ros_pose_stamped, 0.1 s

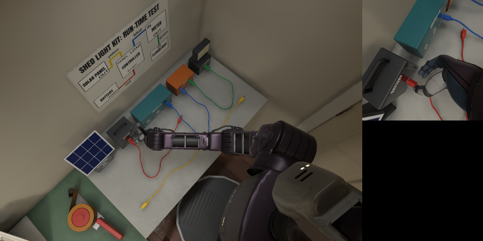R 505 -130 69, 64 43 -64, -12 -77 -63, 26, tips 12 20 104, 19 59 105, 5 58 105, -8 34 55, -18 33 50. Base. Camera 227 45 1075, 14 -30 -94, -91 -41 0
pose: {position: {x: 0.5050, y: -0.1295, z: 0.0691}, orientation: {x: -0.890, y: 0.167, z: -0.303, w: 0.297}}
gripper: {position: 0.0260}
thumb: {thumb_x: 0.0123, thumb_y: 0.0198, thumb_z: 0.1042}
index: {index_x: 0.0195, index_y: 0.0586, index_z: 0.1054}
middle: {middle_x: 0.0052, middle_y: 0.0582, middle_z: 0.1050}
ring: {ring_x: -0.0084, ring_y: 0.0338, ring_z: 0.0555}
little: {little_x: -0.0182, little_y: 0.0328, little_z: 0.0502}
base: {forward: 0.0000, left: 0.0000, turn_left: 0.000}

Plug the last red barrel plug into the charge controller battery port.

pose: {position: {x: 0.4932, y: -0.1367, z: 0.0743}, orientation: {x: -0.912, y: 0.100, z: -0.314, w: 0.244}}
gripper: {position: 0.0264}
thumb: {thumb_x: 0.0125, thumb_y: 0.0195, thumb_z: 0.1042}
index: {index_x: 0.0195, index_y: 0.0588, index_z: 0.1054}
middle: {middle_x: 0.0052, middle_y: 0.0585, middle_z: 0.1050}
ring: {ring_x: -0.0084, ring_y: 0.0336, ring_z: 0.0550}
little: {little_x: -0.0181, little_y: 0.0326, little_z: 0.0504}
